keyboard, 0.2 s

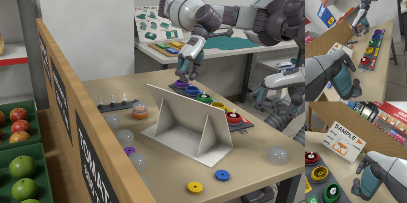R 136 381 991, -7 99 -7, -66 -10 -75, 6, tips 24 39 133, 26 77 135, 9 54 93. L 356 393 754, -10 99 3, 94 10 -33, 16, tips 24 -32 134, 26 -83 135, 9 -54 92. Base. Camera 477, 1 43 90, 100 -1 0

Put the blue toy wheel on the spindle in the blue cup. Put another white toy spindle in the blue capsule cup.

R> a36 r3 s3 q3 L> d21 f1 s43 q4 l1 z11 thumb 0 7 2 index 0 -6 -1
